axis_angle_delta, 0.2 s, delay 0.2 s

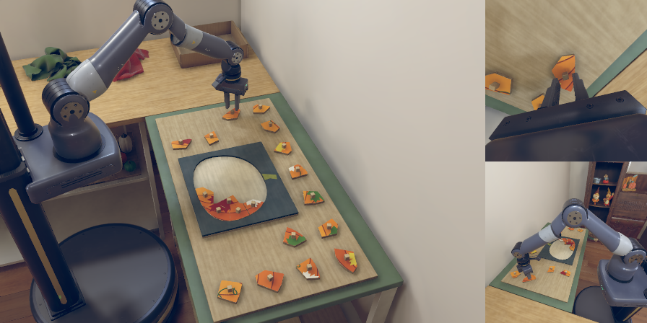R 635 9 856, 0 0 -100, -61 79 0, 27. Base. Camera -106 -1264 1915, 39 63 -67, 85 -53 0

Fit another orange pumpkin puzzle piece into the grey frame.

position: -0.1 -0.2 -0.9
